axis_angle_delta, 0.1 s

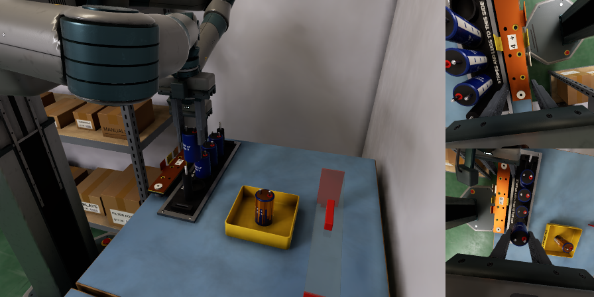R 452 -5 171, 0 0 -100, 99 -11 0, 44. L 384 197 22, 0 0 -100, -99 11 0, 64. Base. Camera 699 -665 557, -21 83 -52, 97 22 -3

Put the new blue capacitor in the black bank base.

right position: 0.0 -0.1 -1.2; gripper: 3.4
left position: 0.0 0.0 0.0; rotation: 0.10 -0.02 1.00 0.1
base: 0.0 0.0 0.0
